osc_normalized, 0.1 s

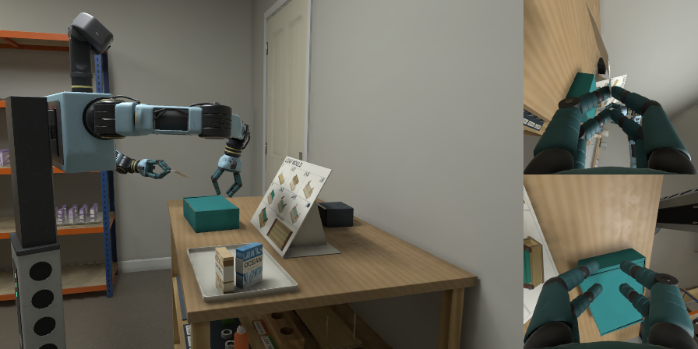R 475 -149 153, -18 15 -97, -88 41 22, 27, tips 19 -23 130, 19 20 130, -19 20 130, -19 -20 130. L 475 354 173, 63 -77 -8, 13 0 99, 0, tips 19 6 130, 19 -5 129, -19 -5 130, -19 6 130. Base. Camera -249 -1319 414, 60 79 -14, 79 -61 1

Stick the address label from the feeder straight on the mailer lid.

[0.018, 0.042, 0.002, -0.006, 0.010, 0.023, 0.58, 0.000, 0.000, 0.000, 0.000, 0.000, 0.000, 0.000, 0.000, 0.000, 0.000, 0.007, 0.002, 0.005, -0.181, 0.011, 0.014, 0.010, -0.062, 1.00, 0.000, 0.000, 0.000, 0.000, 0.000, 0.000, 0.000, 0.000, 0.000, 0.000, 0.000, 0.000, 0.000, 0.000, 0.000]
